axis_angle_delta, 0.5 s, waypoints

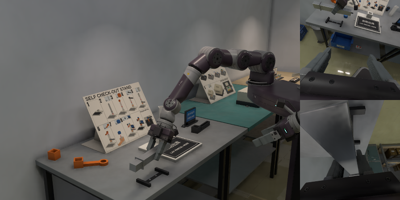R 678 -18 101, 50 29 -82, -62 78 -10, 34. L 334 211 220, 48 -65 -58, -80 -61 2, 94. Base. Camera 1049 1121 676, -29 -92 -27, -95 31 -1

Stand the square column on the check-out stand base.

right position: -4.5 -5.2 2.1; rotation: -0.59 -0.38 0.71 33.7; gripper: 2.4
left position: 0.0 0.0 0.0; rotation: 0.85 -0.49 0.20 0.1
